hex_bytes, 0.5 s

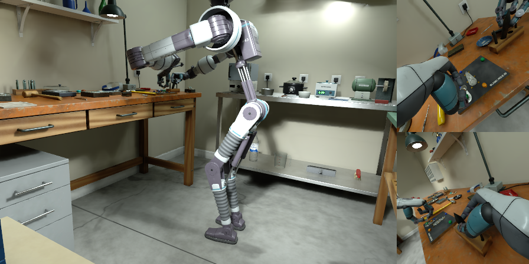R -204 81 2402, -15 55 -82, -98 -21 4, 3, tips 22 43 152, 24 76 154, 9 55 79. L -270 116 2128, -3 100 3, 77 5 -64, 4, tips 24 -40 133, 27 -73 136, 9 -56 79. Base. Camera 1069, 1 21 98, 100 -4 0

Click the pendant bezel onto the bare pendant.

7B18918379577F49F6FFF800800800800800800800800800800800800800800800FFF800800800800800800800800800800800800
